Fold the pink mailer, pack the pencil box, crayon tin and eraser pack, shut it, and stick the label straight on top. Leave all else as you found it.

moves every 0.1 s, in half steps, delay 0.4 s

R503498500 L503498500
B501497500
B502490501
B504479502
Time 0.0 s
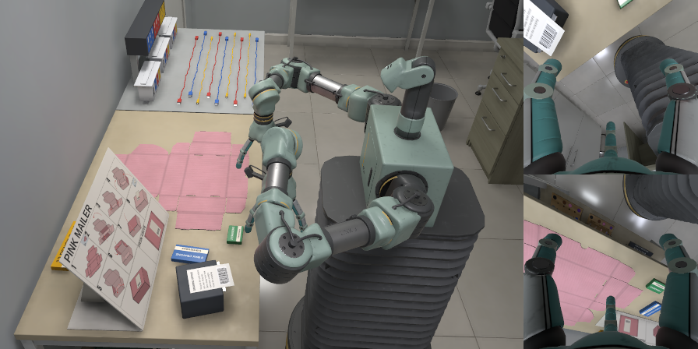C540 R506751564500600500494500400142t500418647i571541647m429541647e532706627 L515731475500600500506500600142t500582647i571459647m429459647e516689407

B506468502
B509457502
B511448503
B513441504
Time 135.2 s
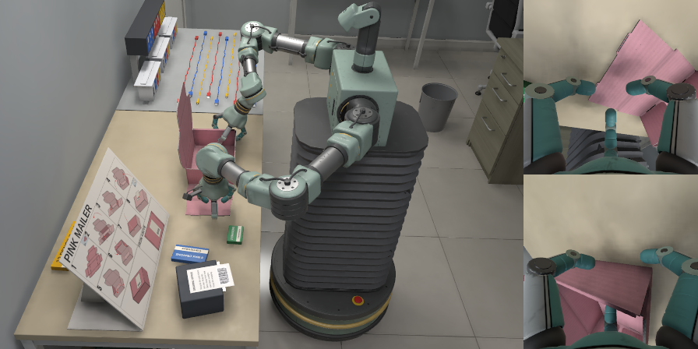C540 R468774626451587502567539437062t500468633i545529636m473516633e498701692 L469776532499598521411489544047t500532632i527484632m473484633e523711473

R468474425493536455500i496498499
R467488419493542455500
R470504422492544457500
R475526430493538463500
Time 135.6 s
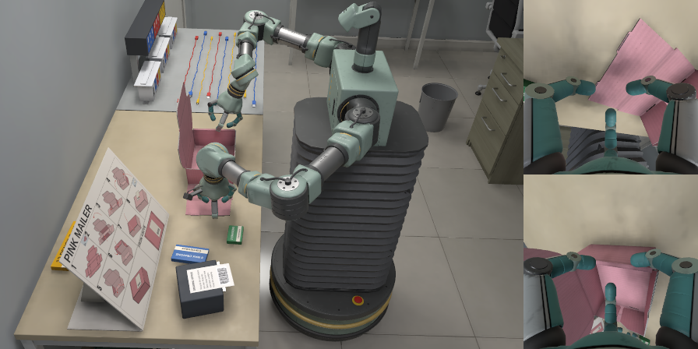C540 R466759623463593500575530441050t500469633i531518634m473516633e499691691 L470776532499598521411489544047t500532632i527484632m473484633e523711473

R481552444496528472500
R488574462496516485500
R496584475
R500588483
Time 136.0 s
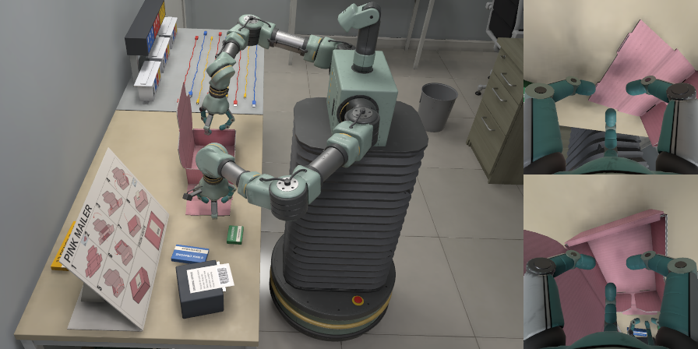C540 R461757609491600501563507422047t500468633i527516633m473516633e492692671 L470776532499598521411489544047t500532632i527484632m473484633e523711473

R501574488
R502550494
hold
hold
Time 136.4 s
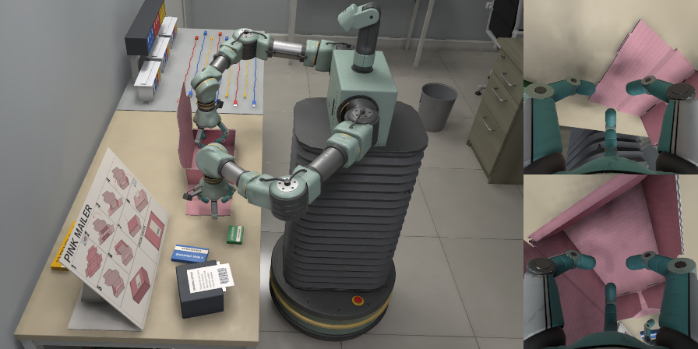C540 R459767602501600500555499417047t500468633i527516633m473516633e491699665 L470776532499598521411489544047t500532632i527484632m473484633e523711473

R502500501
hold
hold
hold
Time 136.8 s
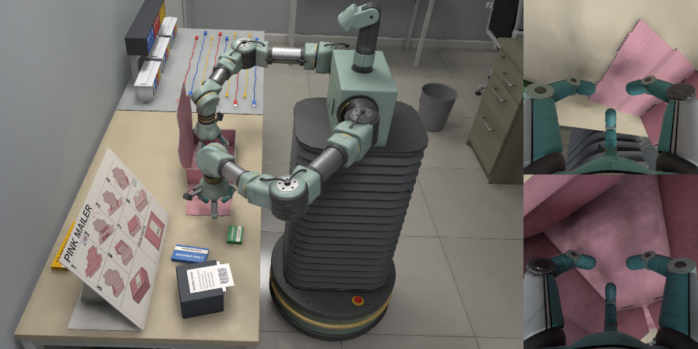C540 R459777601501600500555499417047t500468633i527516633m473516633e490706663 L470776532499598521411489544047t500532632i527484632m473484633e523711473

hold
hold
R505496504
R506494505
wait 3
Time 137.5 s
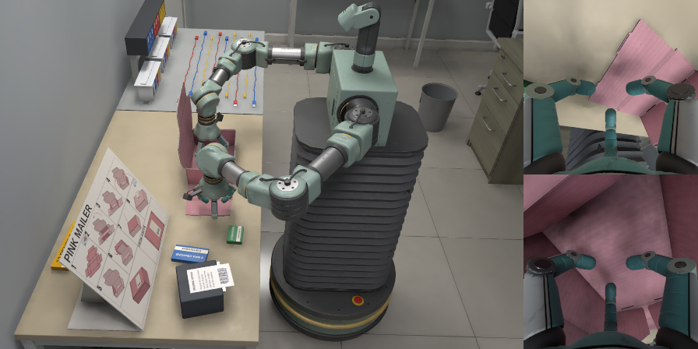C540 R458778600500600500555500417047t500468633i527516633m473516633e490706663 L470776532499598521411489544047t500532632i527484632m473484633e523711473

L493496503500504500500
R503500502 L485500504500508500500
R505516504500504500500 L485516507
R505536506500508500500 L491534509
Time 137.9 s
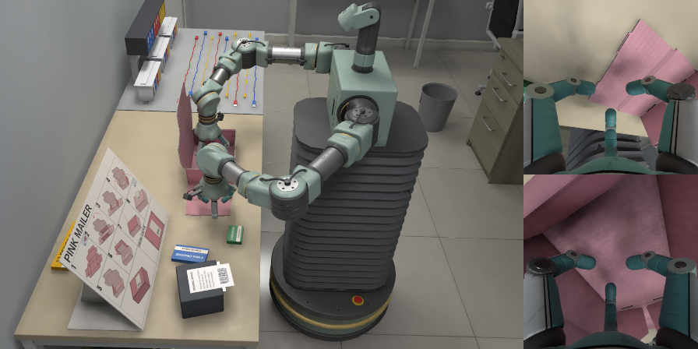C540 R459777601500600500555500417047t500468633i527516633m473516633e490706663 L470776532499598521411489544047t500532632i527484632m473484633e523711473

R505550506 L499536509
R504550505500506500500 L501526508
R503534502 L501510516
L502502524502502501500
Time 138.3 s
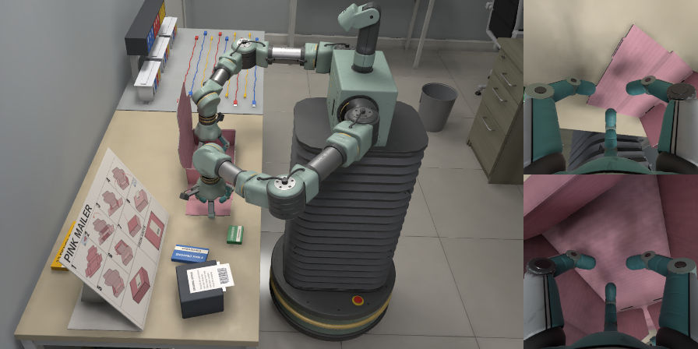C540 R459778601500600500555500416047t500468633i527516633m473516633e490706663 L468777533500598521412489547047t500532632i527484632m473484633e521711474

Rm499500502 L499492522513502507500
Rt500500502 L499484512526502512500
Rt500500503i499500503 L500480503537502514500
Rm499500503 L502478501538502515500i496503499
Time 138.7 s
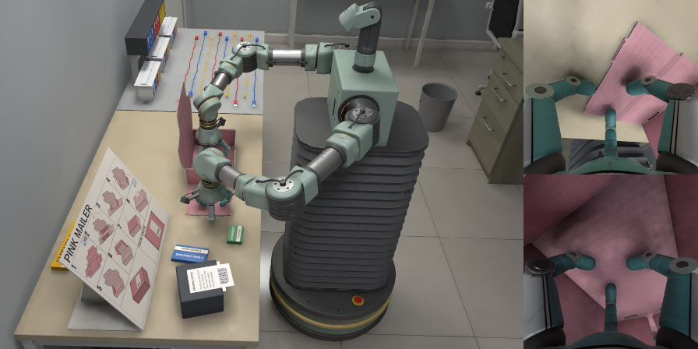C540 R459783601499600499552500414047t500468631i528516631m473516631e490710663 L468781535499598521412489547047t500532632i527484632m473484633e520714476

Ri499500504 L502476501532502514500i495504499
Rm499501504 L501472506525502510500i494505499
Rt500501503m498501504 L501462513515502506500i493506498
Rt500501503i499501504 L498450523509502504500
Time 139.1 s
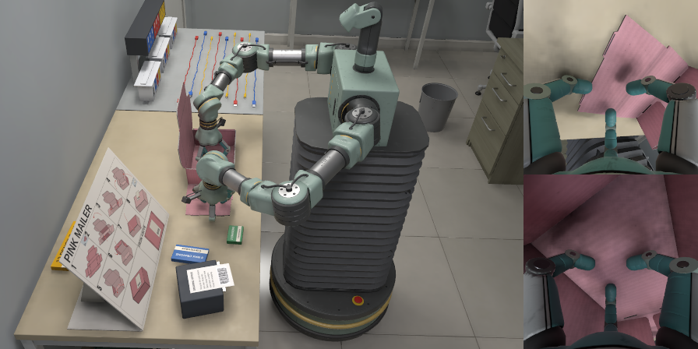C540 R459783601500600500552500414047t500468631i528516631m473516631e490710663 L468780536494594534414478546051t500532632i531481633m473484633e524715473

Rt500501503i499501504m498501504 L497442538508502503500i491508497
Rt500501503i499501504 L500440552509502504500i490509497
Rt500501503i499501504 L499448566i489510496
Rt500502503i499501504m497502504 L499458569
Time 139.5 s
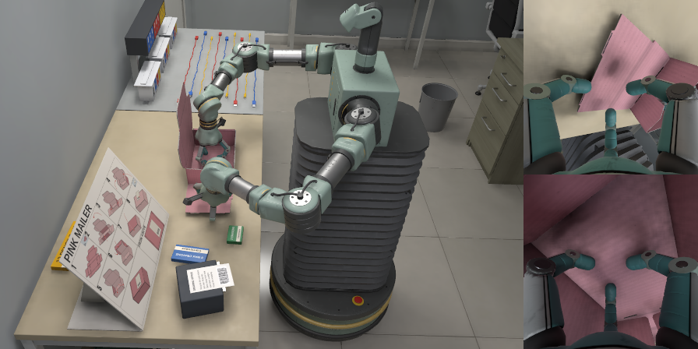C540 R459783601500600500551500414047t500468632i528515631m473515631e490710663 L468775536490588546415468543051t500532632i532480634m473484633e530717469

Ri499501504 L499464536501500498500i494507500
Rt500501503 L497466490494504498500i499503502
L491476454486526505500i502499503
Ri499500504 L485492442481554513500i505495502
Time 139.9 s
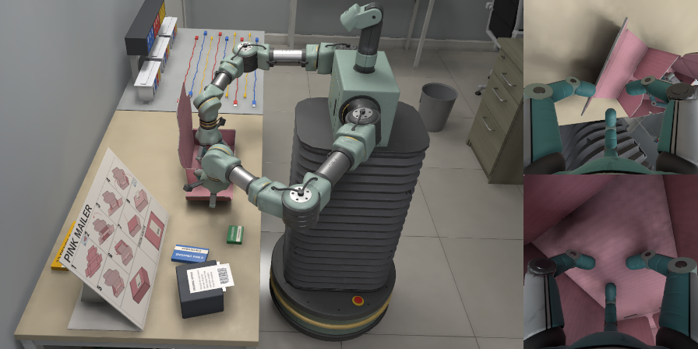C540 R459782601500600500552500414047t500468632i528515632m473515632e490710663 L468765543488587549416465542045t500532632i524486629m473484633e529714469

L478506445478576521500i505495502
Rm496501504 L476512448475584524500i504496501
L478516452475586524500
Rt500500503 L482522457477586525500e479480515
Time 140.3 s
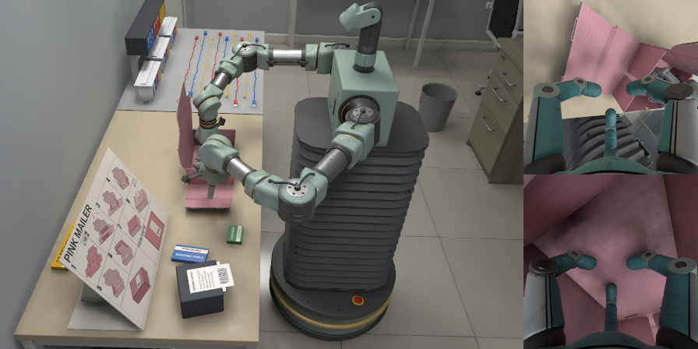C540 R459782601500600500552500414046t500469633i528516632m473516633e490710663 L467761541491589545423466553044t500532632i523488632m473484633e526711471

Rt500499502m496501503 L490534473483584527500e485488511
Rm495501503 L497544488490580527500e494502505
L503540500496560519500
L503526502499536512500
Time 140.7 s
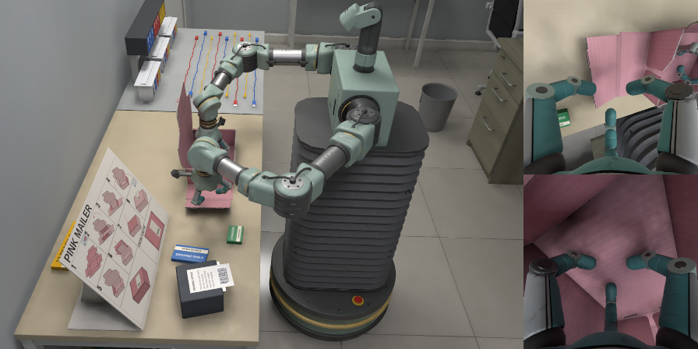C540 R459782601500600500552500414046t500469633i527516633m473516633e490710663 L463764532499594535461467586047t500532632i527485632m473484633e523708473

hold
L500502503499504502500
hold
Ri500501503
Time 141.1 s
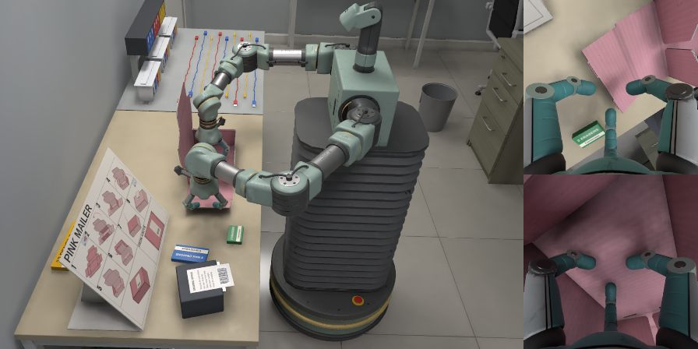C540 R459782601500600499552500414046t500469633i527516633m473515633e490710663 L463770530499595531498469595047t500532632i527485632m473484633e522708474

Rt500500502m494502503 L499498502
hold
L497516500t500504505i504497505m496498505
Rt500500502 L494548498503500500500t500504504
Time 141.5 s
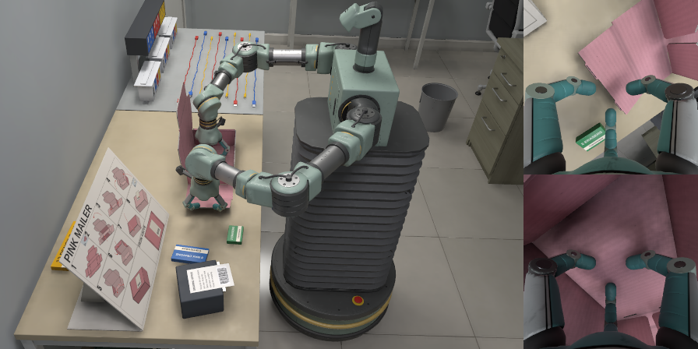C540 R459782601500600499552500414046t500469633i527516633m473515633e490710663 L463771530499595531502469595047t500532632i527485632m473484633e522708474

L493562503508500499500
L494548515517500500500i501500501
L496518529527500500500
Rt500501502m493502503 L499498539536500501500
L499476539534500500500t500500501
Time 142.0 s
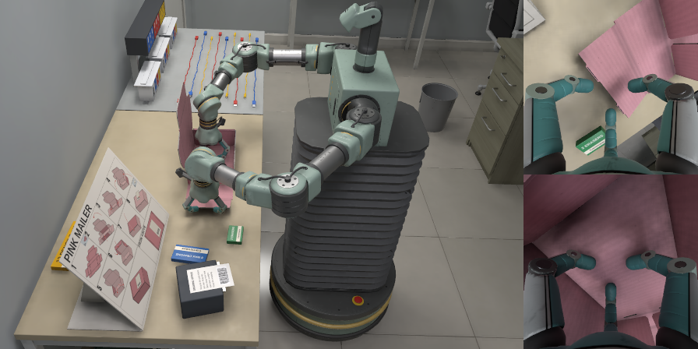C540 R459782601500600500552500414047t500469633i527516632m473516632e490710663 L463775530499595532502468595055t500535636i531482637m469482637e522709474

L499452536524500500500
Ri500501504 L498428533514500501500t500500501
L500416534
Rm494502504 L500410544509500501500
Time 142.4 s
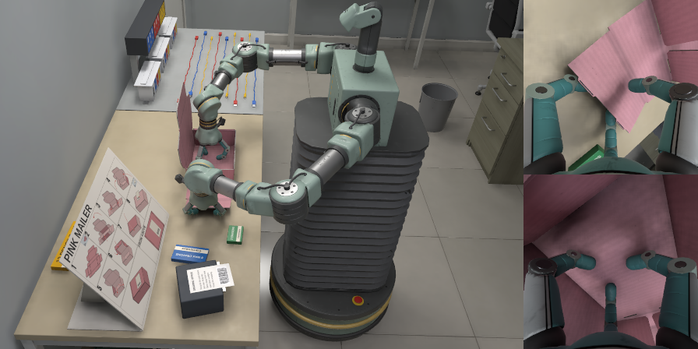C540 R459782601500600500552500414047t500469632i527516632m473516632e490710663 L462778535500589546502454589056t500536636i531482637m468482638e523715474

Rt500501502 L498406560517500500500
L498410578526498502500
L497420589529492501500
L499442590525476496500
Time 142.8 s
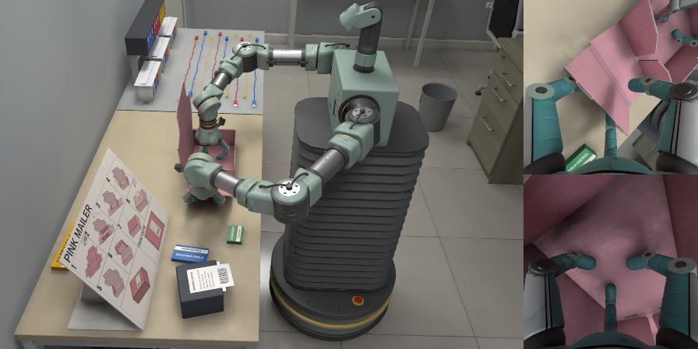C540 R459782601500600500552500414047t500469632i527516632m472516632e490710663 L462768540499585553502447585056t500536638i531482638m468482638e523714473

L500466589522450486500
Ri501501504 L500488579515430476500
Rt500502502m495501504 L503502564502420474500
L505508551489420475500m500501500
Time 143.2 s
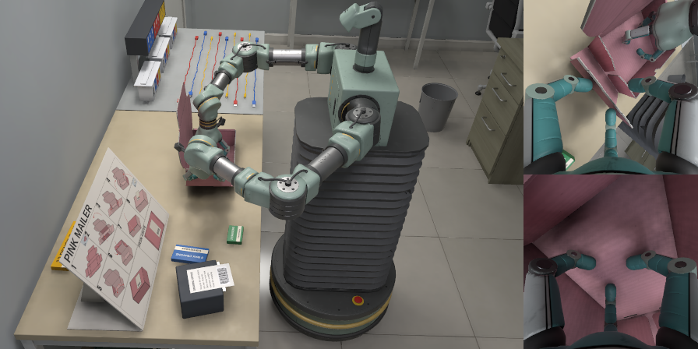C540 R459782601500600500552500414047t500469632i527516632m472516632e490710663 L462753553497577564500436577057t500536638i531481637m469481638e521712475

L507514535483418475500
L508518523483414475500m499500500
L508520513486412478500
L509520509488412479500
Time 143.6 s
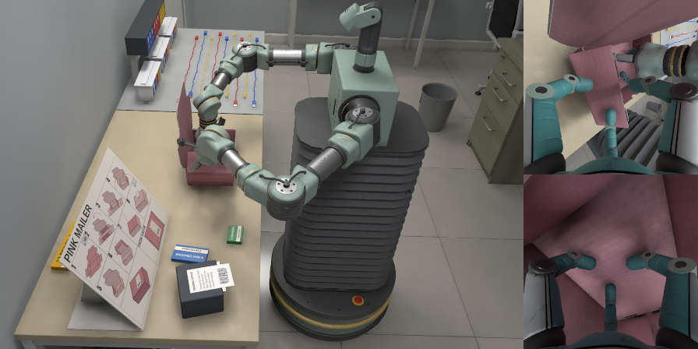C540 R459782601500600500552500414047t500470632i527516632m472516632e490710663 L462751566480575562461435566056t500536638i531482637m470482637e519713476

L509518504490416483500
Rt500500502m496501505 L510518503492422487500
L510514500491428491500
L512516501493430493500m498499501
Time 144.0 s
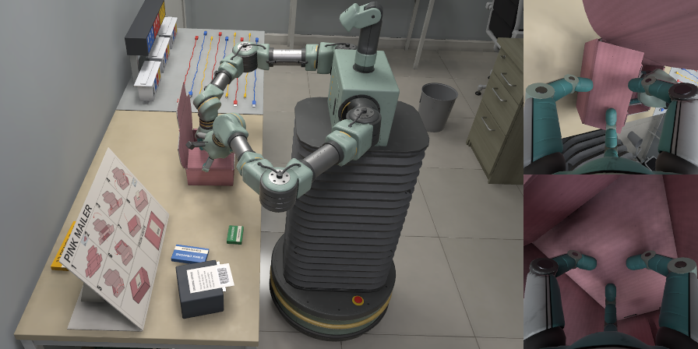C540 R459782601500600499552500414047t500470632i527516632m472516632e490710663 L463754568466583545430446547055t500536638i531482637m469483637e516710480

L512518501498434496500
Rm496502504 L513520502503436500500
L514522501508438503500
L516524502511436505500
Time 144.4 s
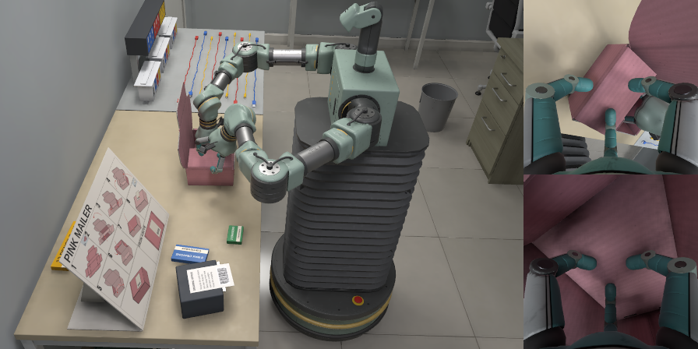C540 R459782601500600499552499414046t500470633i528516632m472516633e490710663 L464757568458587524413454515055t500536638i531482637m470482636e510709486

L520530502518428503500m497499502e477512535
L525538503525420503500m496498502e477502535
Rt500499502i501502505 L523546502528428503500e483498527
L519550501524448505500e489494519
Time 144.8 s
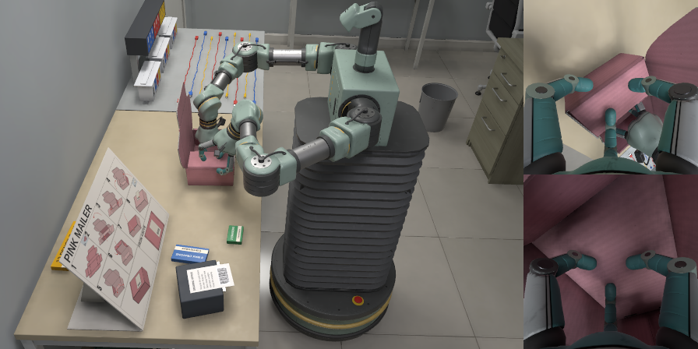C540 R459782601500600499552499414046t500470633i528516632m472516633e490710663 L466760567452587509413454482055t500536638i531482637m470483636e505709492

L509548501510478503500m498496502e492490511
L500540503497502500500
L493532503488518499500i499498500
Ri501502504 L493526503484522498500i498497500m501498500
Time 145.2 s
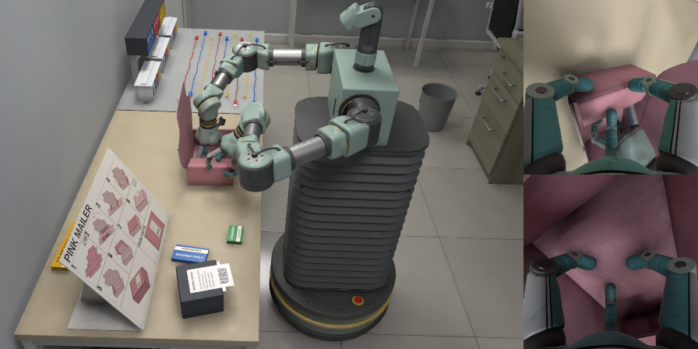C540 R459782601500600499552499414046t500470633i528516632m472516633e490710663 L470765567448585500430457443056t500536638i532482637m468483637e501710497

Rm497503504 L493516503488518499500m502499500
Rt500499502 Li499497500m503500499
Ri501503504 Li499498500
Lm504501499
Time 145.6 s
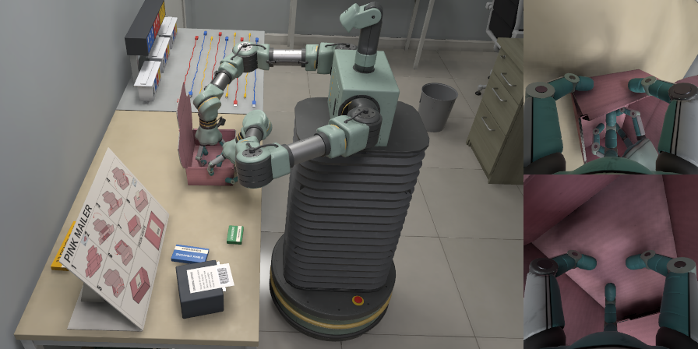C540 R459782601500600499552499414046t500470633i527515633m472515633e490710663 L470772568447585500431456442058t500536638i532484637m466481639e500708499

hold
Lt500501499m504501499
Rt500498502 Lm504502499
Lm505502498
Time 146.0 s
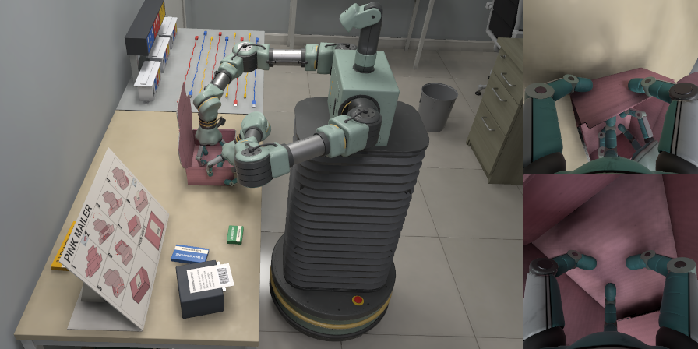C540 R459782601500600499552499414046t500470633i527515632m472516633e490710663 L470773568447585500427454448058t500536638i531482637m466480638e500708500

hold
Ri502503504
hold
Lt500500501
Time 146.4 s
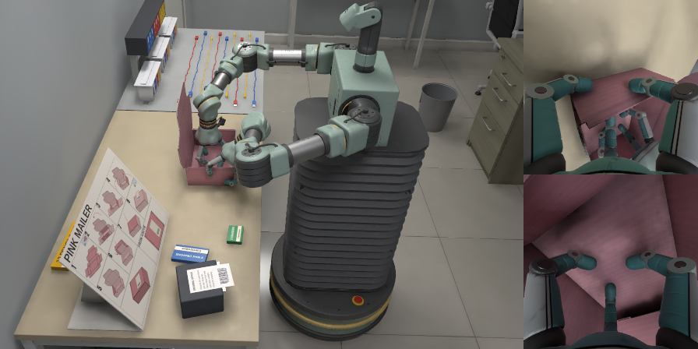C540 R459782601500600499552499414046t500470633i528515632m472516633e490710663 L470773568447585499427455448058t500536637i531482637m468481638e500709500

Rm497504503 L498502499i495503496m501501500
Ri502504504 L498504496m500501500
L498504496502500501500
L498504496503500500500t500496498i496502499m505503498
Lt500488495i487507495m515509494e504502491
L498502496503500500500t500481491i480511489m524514487
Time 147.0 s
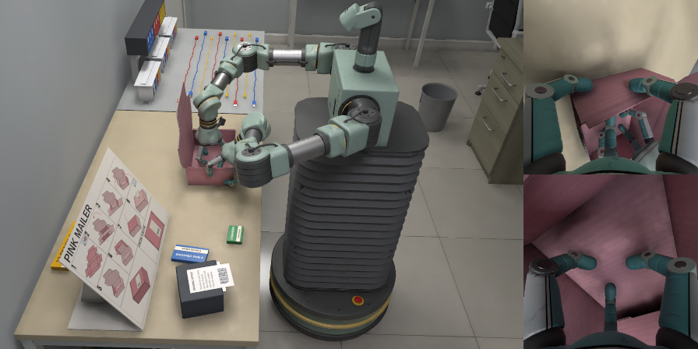C540 R459782601500600499552499414046t500470632i528515632m472516633e490710663 L470773568447585499427455448056t500537637i531482636m469482637e500709500

Rt500497502m498503504 L498502496t500483492i479511488m523513487
L500502497503500500500t500490495i481508487m517509488
L500502500503500500500t500489492i485504492m517510486
L500500500t500483491i482504492m524514483e502498497
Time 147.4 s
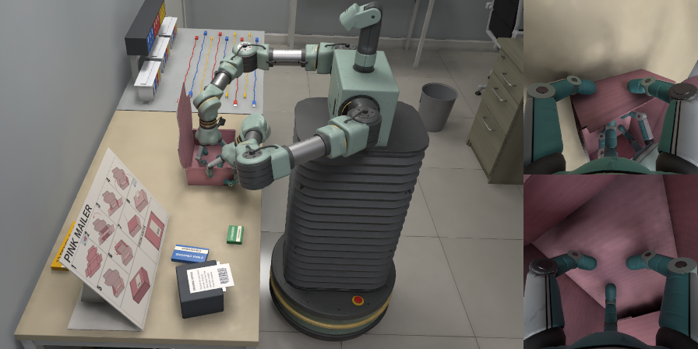C540 R459782601500600499552499414047t500470632i528516632m472516632e490710663 L470774567447585501427455448047t500532635i526486633m472484636e501709498

Ri501504505 L500500500502500501500t500485493i484502494m524514483e501494498
L499500502502500501500i486501495e501498498
L500502503503500500500i488499495m521514482e502502501
Ri502504505 L500502503m521515481
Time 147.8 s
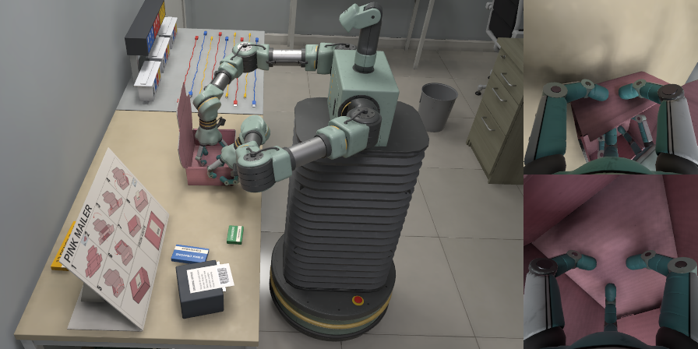C540 R459782601500600499551499414047t500470632i528516632m472516632e490710663 L469775566447585502428456447023t500520630i514497627m480489632e502710497

L499504502i489497495
Rm497504504 L499504502500500500500
Ri504504506m497504505 L500504500502500501500
Rt500499503 L500504500503500500500t500492495i489496496m521515480
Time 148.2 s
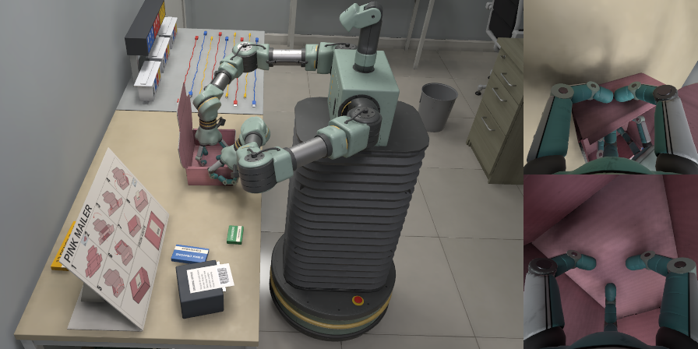C540 R459782601500600499551499414046t500469632i527516632m473515632e490710663 L469775565447585503428457445013t500514629i509500627m484490632e502710496

Ri505504506m497505505 L498504499
Rt500499502 L498506499501500498500i489495497m521516479
hold
Rt500498502i506503505 Lt500493496i490494497
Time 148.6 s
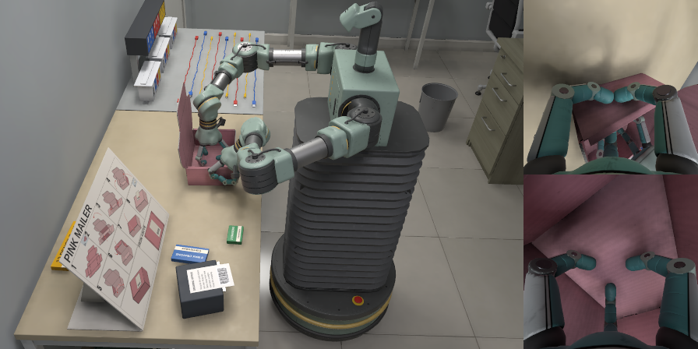C540 R459782601500600499551499414046t500469632i526516632m473515632e490710663 L469775565447584504428457445011t500513629i508500626m484490632e503710494

hold
Li490493498
Ri507503505
Lt500494496i490492498
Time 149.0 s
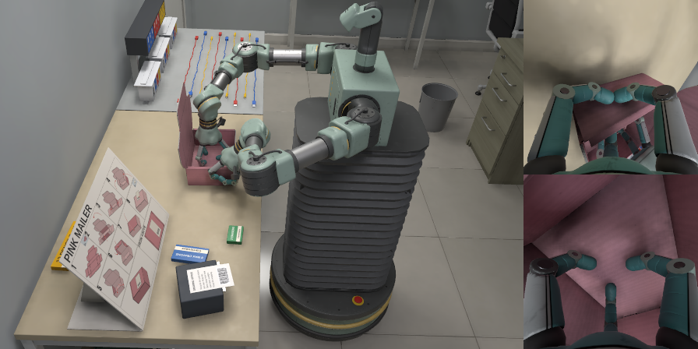C540 R459782601500600499551499414046t500470633i526516632m473516633e490710663 L469775565447585505428458444010t500513629i508500626m483491632e504711494

R505524504
R505490504i508503505 Li490491499m520516478
R504448501t500497502m496504504 Lt500494497m520517478
R504408498 L498504499i490490499
R501376491t500500499i501499500m499500499 Lm520516479
R501376471504500505500i496497497m502497497 Lt500495498
R494392446506500512500i494497496m503497497 Li490490498m520516478
R488426415510498517500m502498498 Li490489498
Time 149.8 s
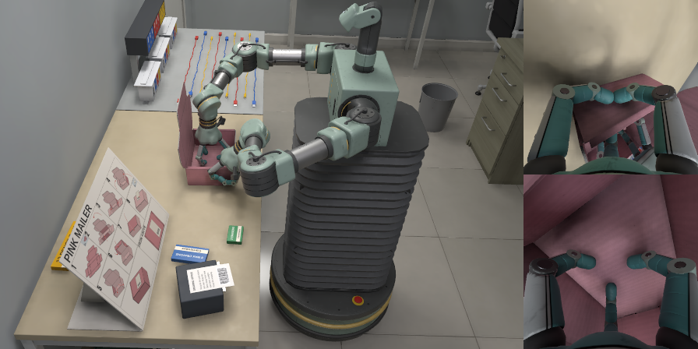C540 R459781601501600500551499414052t500468634i531518636m471518636e490709663 L469775565447585505428459444010t500512628i507500626m483492631e504711494

R482460393512498521500
R483496387510498520500
R488518395509500519500
R492522425
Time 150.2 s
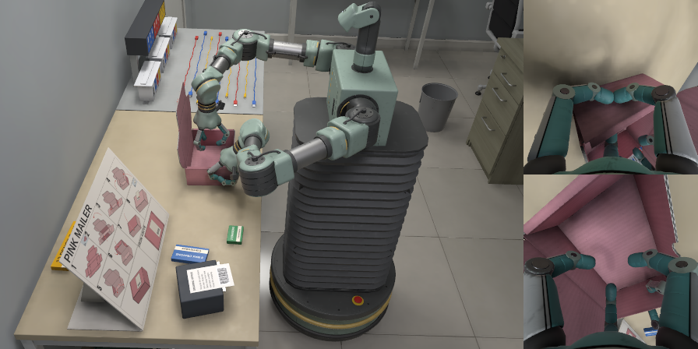C540 R459762598498600501551502414050t500468633i530516634m471517634e490696660 L469775565447585505428458444009t500512628i507500626m483492631e504711494

R497514456
R499504484500500503500
hold
Lt499496498i491489499m520516476
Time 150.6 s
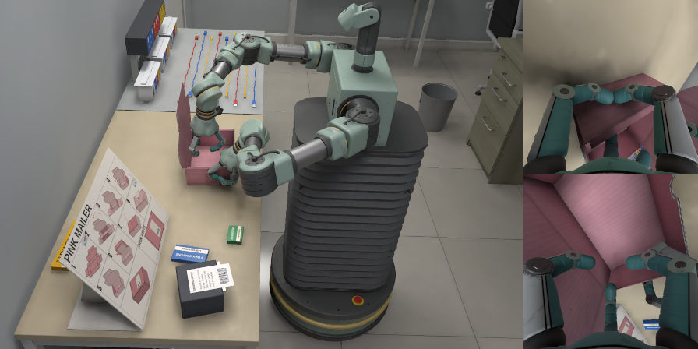C540 R455758580488599507552513415048t500468633i527516633m472516633e492692640 L469775565447585505428458444009t500512628i507500626m483491631e504711494

hold
hold
R500510503500498500500 L503504500
R498520503 L503506500e499498502
